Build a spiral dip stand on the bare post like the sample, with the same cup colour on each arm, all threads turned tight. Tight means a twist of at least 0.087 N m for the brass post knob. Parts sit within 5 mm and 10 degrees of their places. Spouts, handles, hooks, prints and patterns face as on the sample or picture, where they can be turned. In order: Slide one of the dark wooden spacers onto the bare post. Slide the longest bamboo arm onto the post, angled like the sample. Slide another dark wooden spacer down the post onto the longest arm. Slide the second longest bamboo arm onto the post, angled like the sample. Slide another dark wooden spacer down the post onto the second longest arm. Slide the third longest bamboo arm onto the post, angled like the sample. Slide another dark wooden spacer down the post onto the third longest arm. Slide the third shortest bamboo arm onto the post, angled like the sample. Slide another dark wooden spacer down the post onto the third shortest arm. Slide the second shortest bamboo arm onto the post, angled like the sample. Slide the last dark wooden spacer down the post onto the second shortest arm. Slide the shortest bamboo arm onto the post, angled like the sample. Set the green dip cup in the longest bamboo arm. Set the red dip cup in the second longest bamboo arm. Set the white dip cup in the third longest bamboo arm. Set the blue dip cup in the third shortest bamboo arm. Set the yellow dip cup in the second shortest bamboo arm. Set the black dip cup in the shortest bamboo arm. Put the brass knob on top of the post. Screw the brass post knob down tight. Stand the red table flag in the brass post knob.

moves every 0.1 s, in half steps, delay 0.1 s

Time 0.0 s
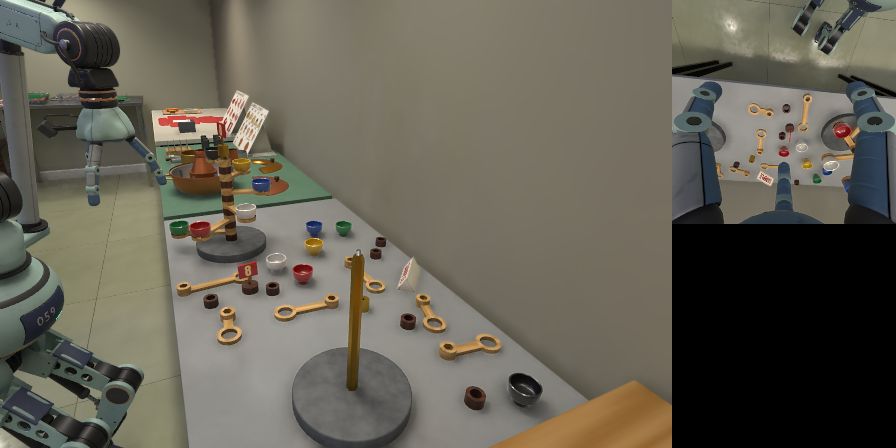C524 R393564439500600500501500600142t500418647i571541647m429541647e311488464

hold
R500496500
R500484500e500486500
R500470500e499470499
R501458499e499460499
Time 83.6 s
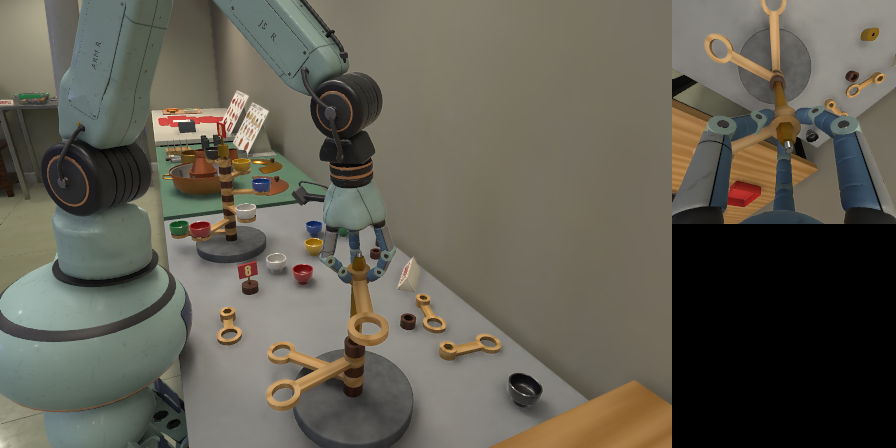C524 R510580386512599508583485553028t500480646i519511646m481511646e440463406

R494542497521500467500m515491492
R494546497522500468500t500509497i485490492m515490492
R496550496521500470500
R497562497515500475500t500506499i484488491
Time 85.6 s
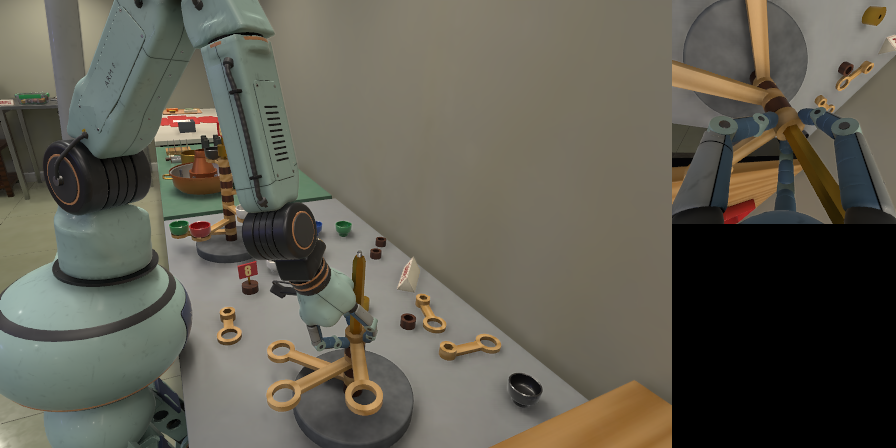C524 R508610385541588526574452548028t500484643i520515648m480515648e457475390

hold
Ri483488489m517487490
R501502499504500496500t500500501i491494496m508494496
R501502499506502495500t500499500i501500500m499500500
R503502500506502495500t500497500i502501500m498501500
R503500500t500495501i503501500m496501500
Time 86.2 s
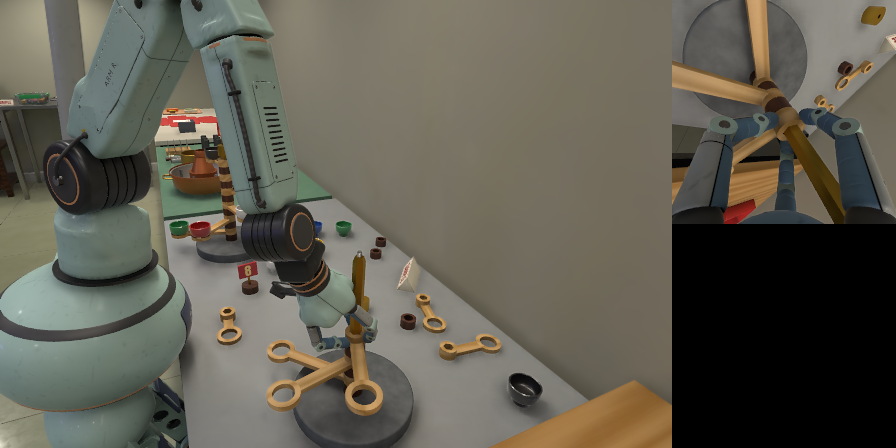C524 R508610385541587527573451547029t500485643i520516648m480516648e457475390

R495492494t500485503i509504499m490503499
R482480487t500480504i509502498m491502499
R464464479500500500500t500485503i506500499m494501499
R448454477499500501500t500494501m498499499
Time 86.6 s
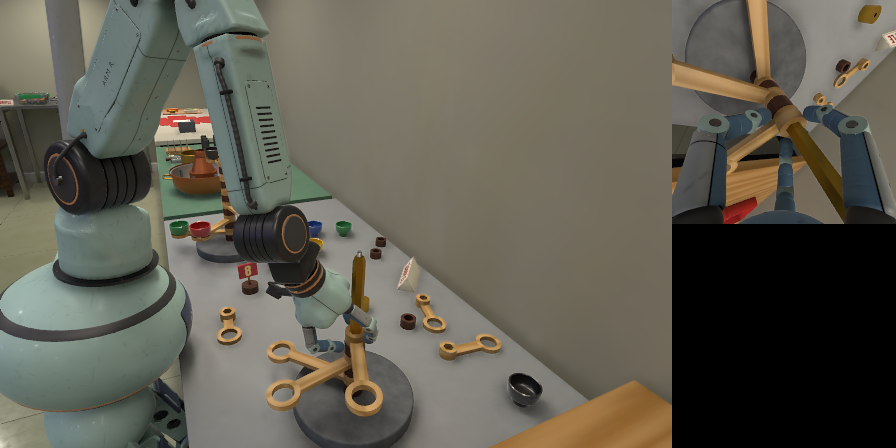C524 R506608384543586528573449546048t500472645i528519647m472519647e455474389

R435456495493498507500i500499500
R430468522488492514500m500499500
R439482555480474516500
R459498577473456515500
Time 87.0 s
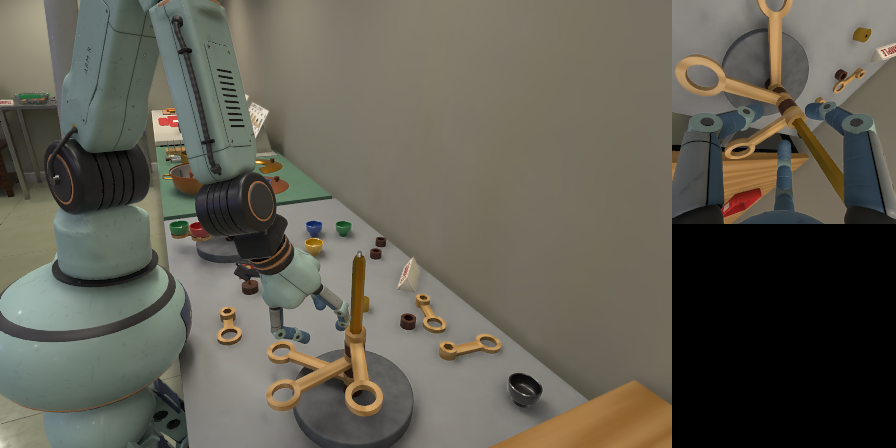C524 R493599383538589525574454550054t500465646i530518647m470518646e442466394

R493510580471442510500t500500501i500499500
R526516574476432506500
R552522570479428504500
R566526567480428502500
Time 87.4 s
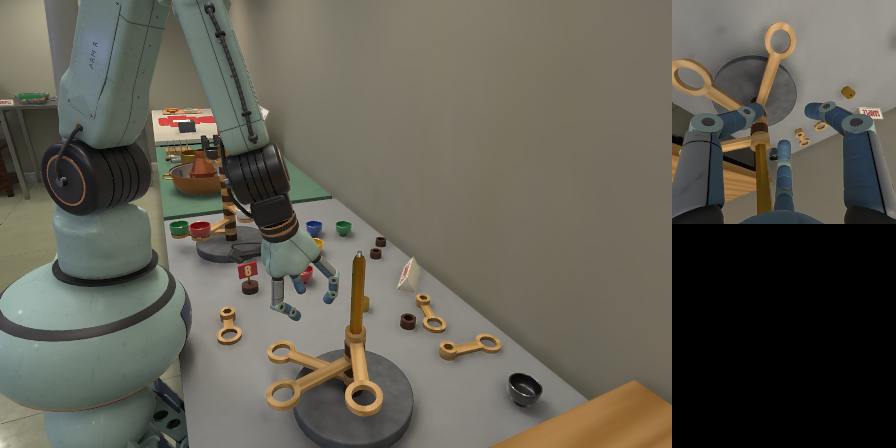C524 R490601399523596518549473583054t500465647i530518647m470518647e441463405

R576530566482430501500
R580530565484432498500
R583532562487436498500
R584532561487440501500
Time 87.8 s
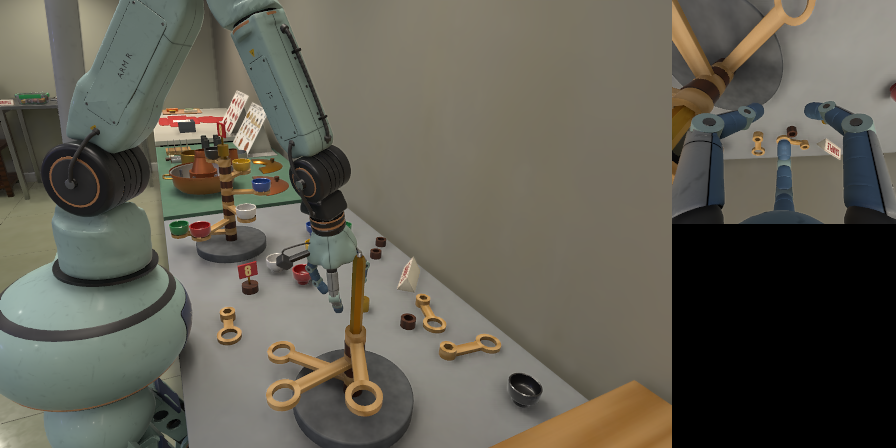C524 R506607413513598514500486599054t500465647i530517647m470518647e454471411

R584532561487444501500
R584534561490450501500
R583536559491458503500
R583536559490466504500
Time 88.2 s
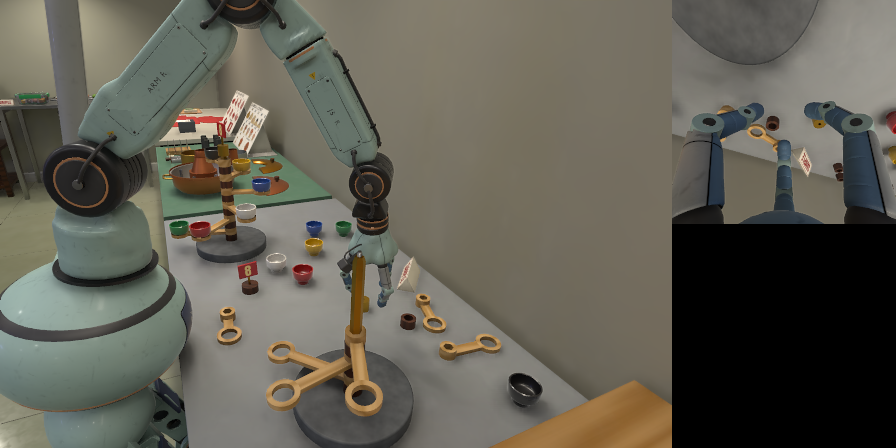C524 R524614426507599509459495591054t500465647i530517647m470518647e468482419

R582540558490472504500
R576544555491478503500
R559548543494486503500
R543546531496492501500
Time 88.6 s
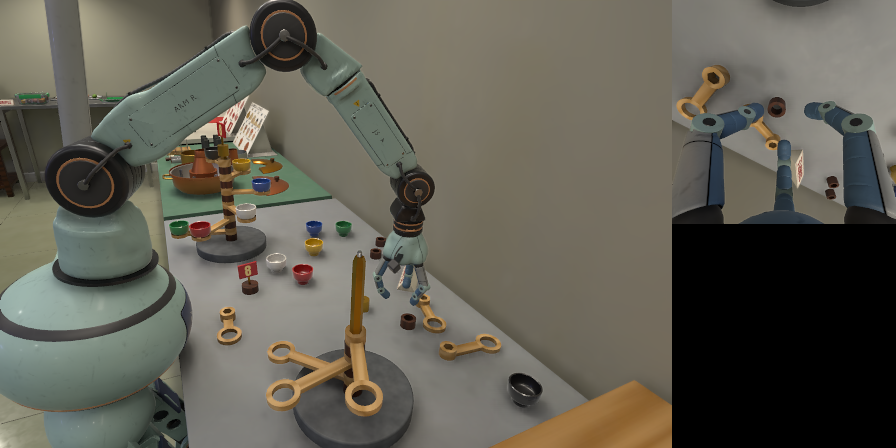C524 R541623438502600502440499580054t500465647i530517647m470518647e480498427

R524538516
R508526506500500500500
R500514500
hold
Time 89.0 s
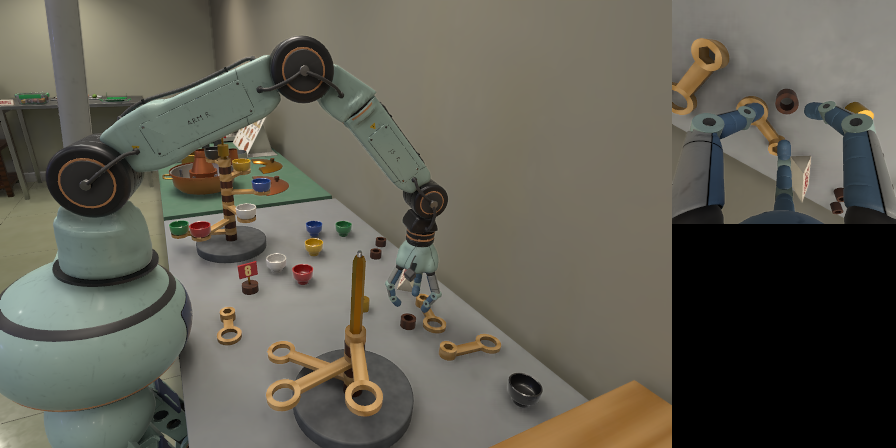C524 R547631442500600500437500578054t500465647i530517647m470518647e486509430

hold
hold
hold
R497512500
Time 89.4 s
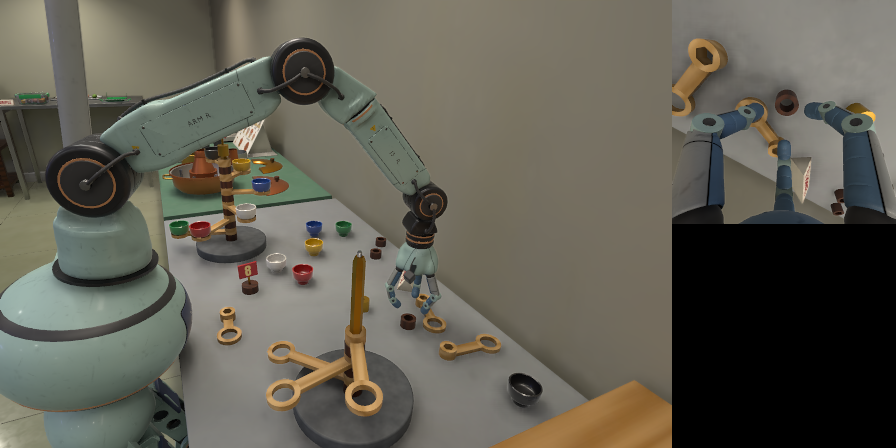C524 R547632442500600500437500578054t500465647i530517647m470518647e486509430

R494524500
R494536500
R496542498
R497538500
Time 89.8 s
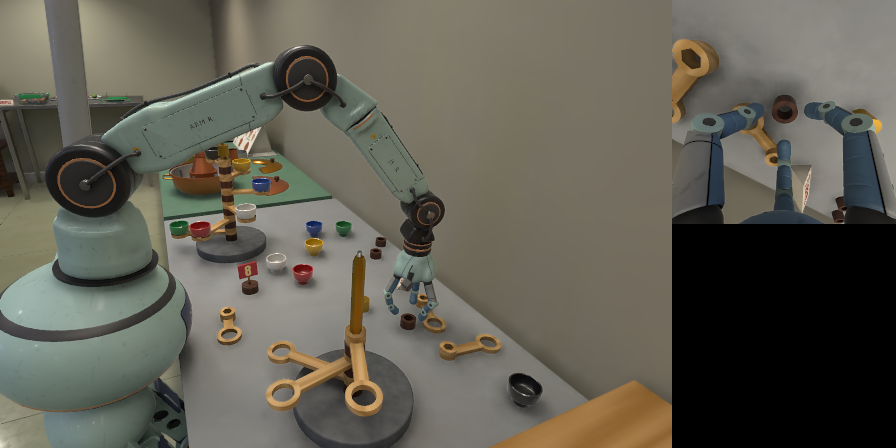C524 R546637442500600500437500578054t500465647i530517647m470518647e487511430

R499528501
R500520500
R500516500
hold
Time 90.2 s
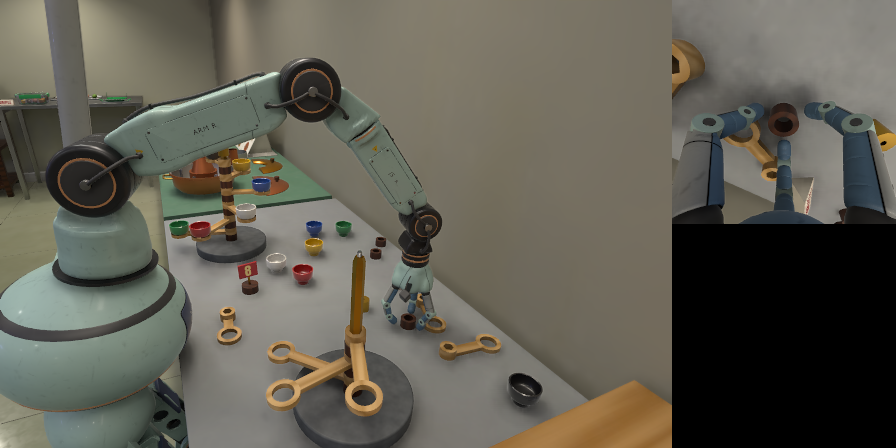C524 R546643442500600500437500578054t500465647i530517647m470518647e489516431

R500502500
hold
R500500500499500501500
hold
R500500500
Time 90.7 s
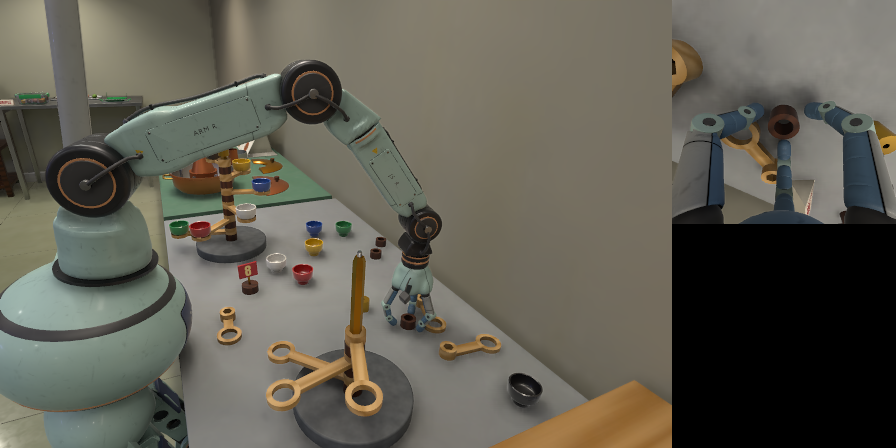C524 R546644442500600500437500578054t500465647i530517647m470518647e489517431

Rt500507500i494497500m505497500
Rt500513500i489494500m510494500
Rt500513500i489494500m510494500
Rt500506500i493496500m510494500
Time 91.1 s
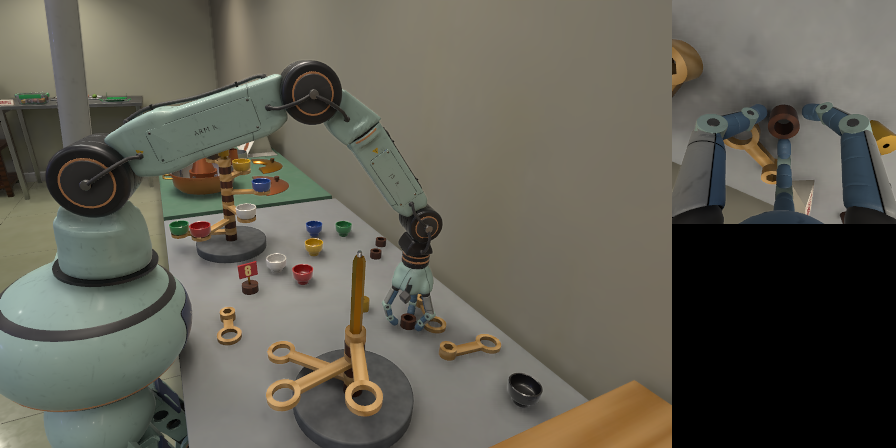C524 R546644442500600500437500578043t500472647i526515647m474515647e489517431

R500498500t500504500i495497500m505497500
R500484500t500504498i495497498m503498498
R499464499499502499500t500509496i489494495m508495495
R493434490499510499500t500510495i487493493m511494494
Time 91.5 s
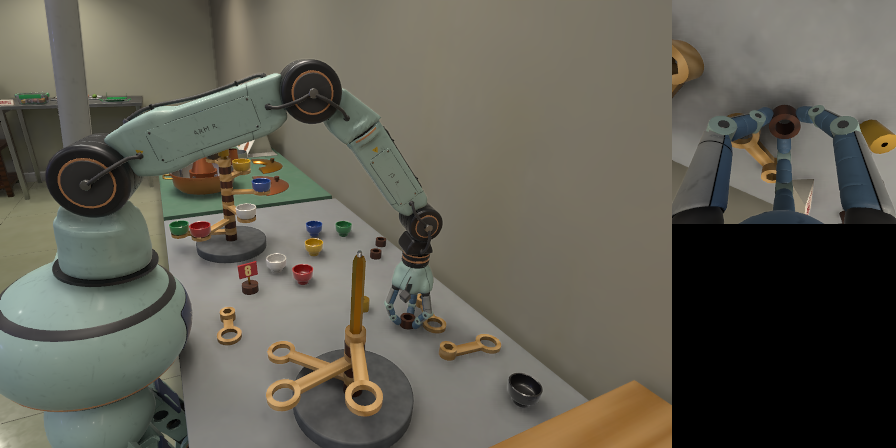C524 R546643442500600500437500578031t500478648i521512648m479512648e489516431

R487412480500520500500i488493494
R480400467501530501500t500510496i488492494m512494495
R474402458501538501500t500511496i487491493m513493494
R473404454501542501500t500512495i485490492m514492493
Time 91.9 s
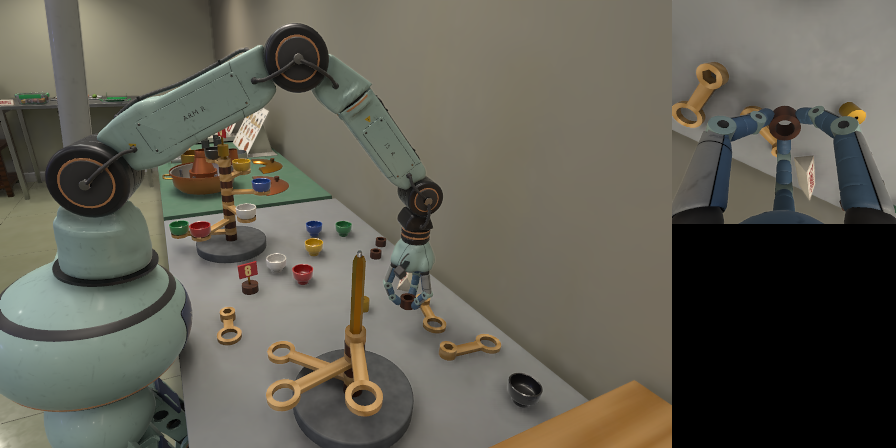C524 R543625438500600500448500586029t500479646i520512647m480512646e482502428

R469406452500544503500m515491493
R469406449499546501500
R468406448499548501500
R468408448501550501500
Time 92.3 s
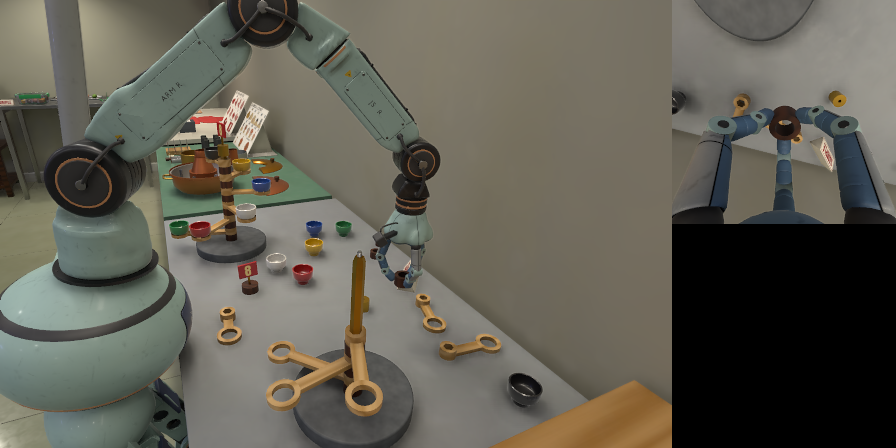C524 R537605428500600500479500598029t500479646i520512647m480511646e471486422

R468408448501550501500
R466408447499548501500
R465410445499550501500
R465414445500550503500
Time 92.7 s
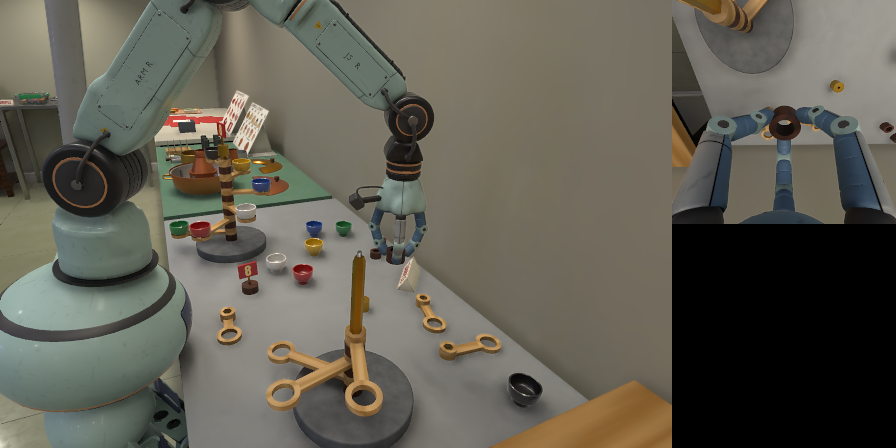C524 R529585416501600500516500599029t500479646i520512647m480511646e458473416

R464416441500552503500
R462420437500552500500
R458430432500554500500
R460450436500548503500
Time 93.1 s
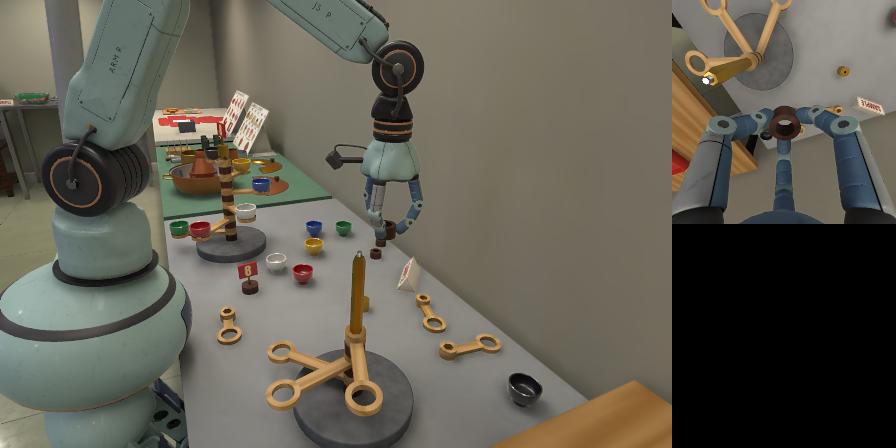C524 R521566403501600500553499585029t500479646i520512647m480511646e444465412

R465470442500540503500
R477486458499528501500
R485494473499516501500
R493498487500508500500
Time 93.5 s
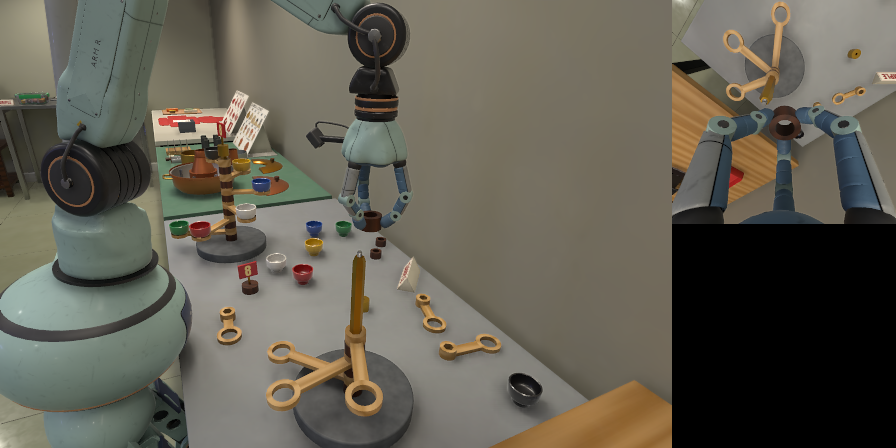C524 R514559391501600501576499565029t500479646i520512647m480511646e436461410

R499500496500502500500
hold
hold
hold
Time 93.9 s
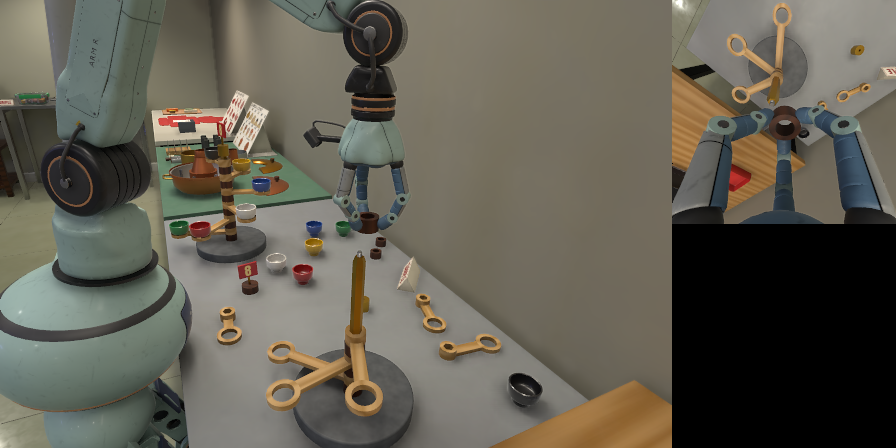C524 R513559390500600501578499563029t500479646i520512647m480511646e436461409

R493510493
R486522483501500501500
R487532480
R488540484501500501500
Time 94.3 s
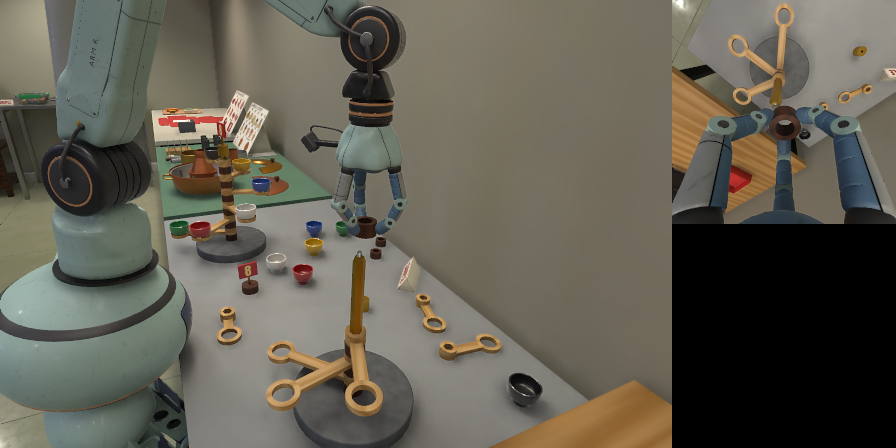C524 R511561388500600501578500563029t500479646i520512647m480511646e436461409

R493538493
R497530497499500501500
R500526500
R500528500501500499500m514493494
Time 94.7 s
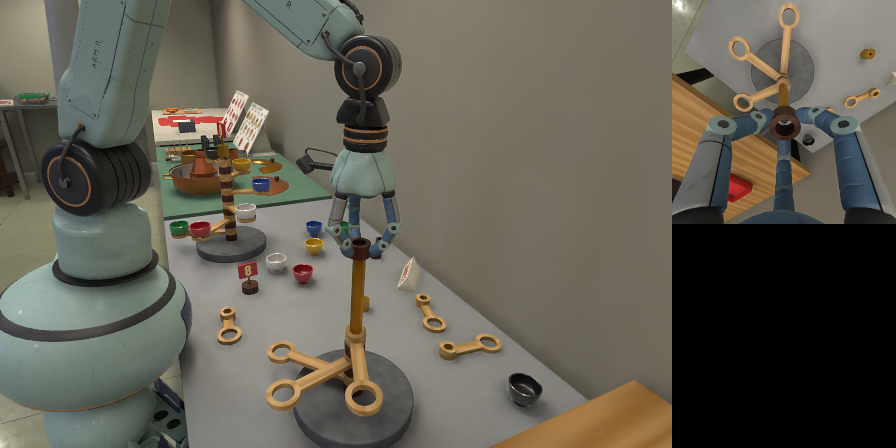C524 R510568386499600501578500563029t500479646i520512647m480511646e439463408

R499540499509500489500
R497550497515500481500
R494550497519500474500
R494546497522500471500
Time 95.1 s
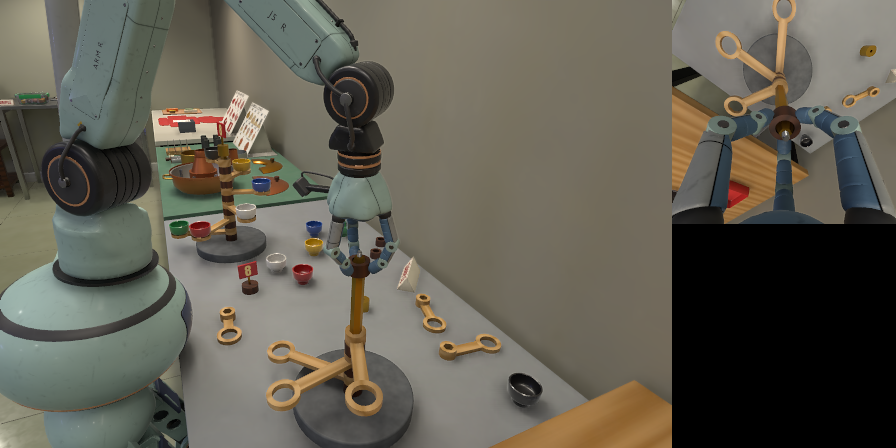C524 R510577386506600507577491563029t500479646i520512647m480512646e441463406

R493544496524500470500
R493546496525500468500i486488492m516492493
R496554496524500470500
R496564496521500470500t500508498i487485492m517492492
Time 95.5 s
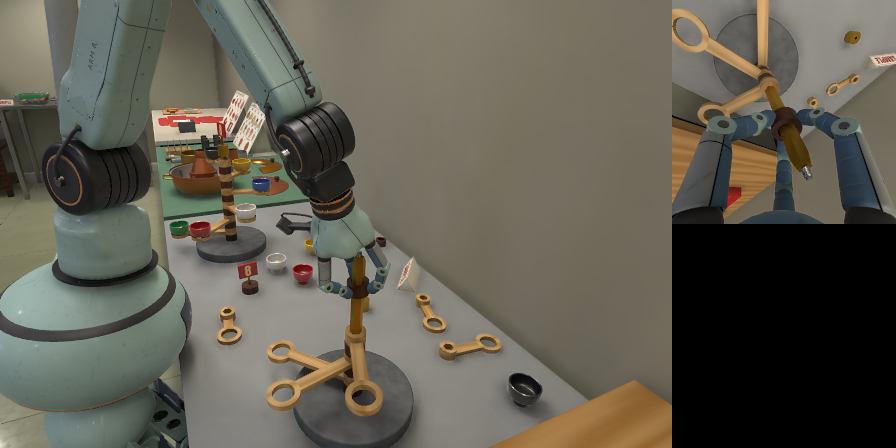C524 R509585385524595521574468560029t500481645i519514647m479512647e442464401

R499570496513500479500
R500572497t500505499i486483490m518490490
R503558500502500496500
R501538501
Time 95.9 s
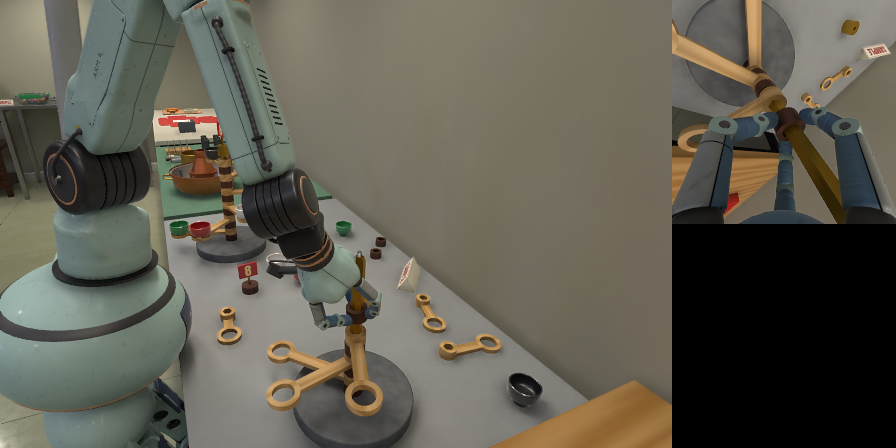C524 R508600385539586532567450554029t500485643i521517648m480515647e450470392

R501518501t500503501i483483489m517489491
hold
hold
Rt500501501m518489490
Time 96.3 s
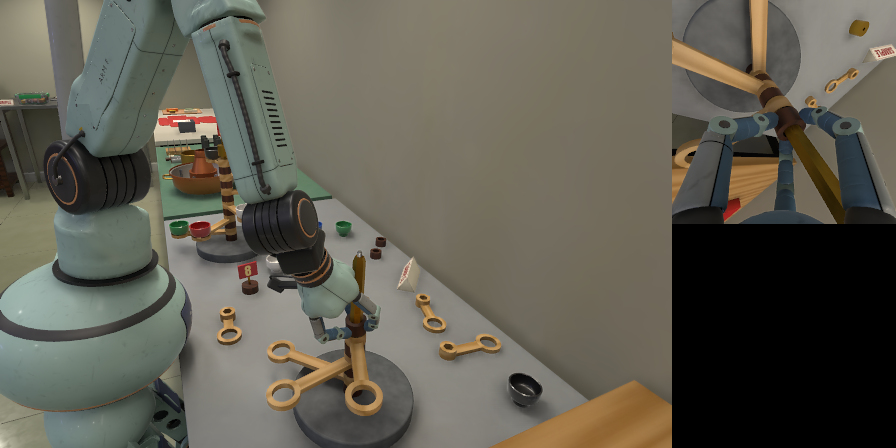C524 R508604385540586531567449554029t500485643i521516648m480515647e453473390

R500500500500500500500
hold
hold
hold
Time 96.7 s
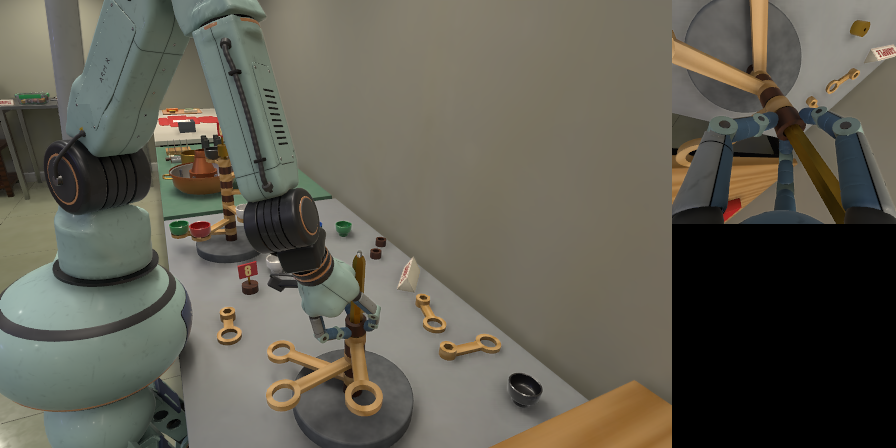C524 R508604385539587531568451554029t500484643i521516648m480515647e453473390

R500500500500500500500i482483489m519490490
hold
hold
hold
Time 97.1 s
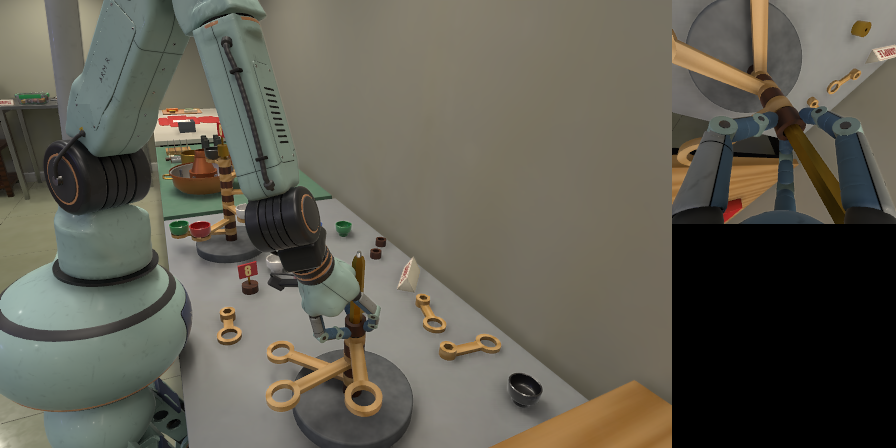C524 R508604385538587530569452554029t500484643i521516648m480515647e453472391

Ri482486489m518491490
R503502500504498496500i491492496m509496496
R504504502506498495500t500499500i501500500m499500500
Rt500497500i502501500m498501500
R503502503t500495501i503501500m496502500
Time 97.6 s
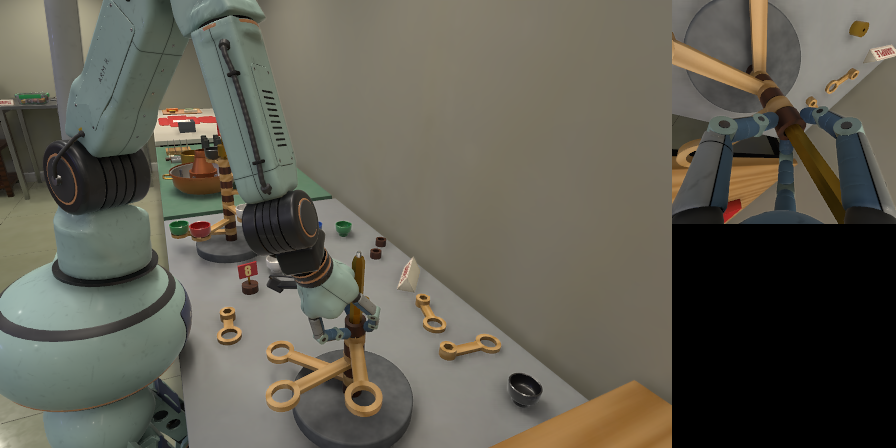C524 R508604384539586532568450554031t500484643i523517648m479516647e453473390

R494490497t500485502i508503498m490504499
R481478485t500482503i507502498m492503499
R464464473500500500500t500487503i505500499m494501500
R450454473499502501500m498499500
